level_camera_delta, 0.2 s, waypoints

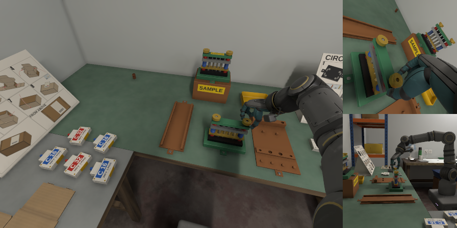R 266 411 396, 0 100 -2, -37 2 93, 21, tips 13 16 105, 13 62 106, 5 37 62. Base. Camera 1345, 0 69 73, 100 0 0

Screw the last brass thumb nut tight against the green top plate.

R498499503502431501499t500500500i500500500m500499500 B500500500
